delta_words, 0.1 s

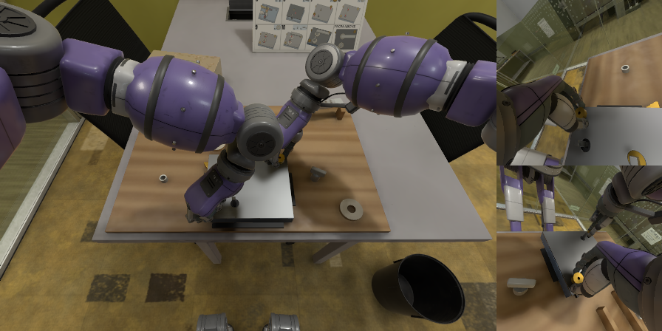R 78 451 306, 0 100 0, -80 0 -60, 20, tips 15 29 125, 24 64 126, 6 65 125, -10 40 66. L -80 452 177, 0 100 0, 83 0 55, 23, tips 16 -28 125, 24 -65 126, 6 -66 126, -10 -43 56. Base. Head 0 58. Camera 1246, 0 85 53, 100 0 0

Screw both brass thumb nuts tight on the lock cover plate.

R right 1 down 1 cw 25 close 16t502511496i499494498m499494497r500500497 L left 1 ccw 24 open 10t500507500i500494500m500494500r500501503 B500500500
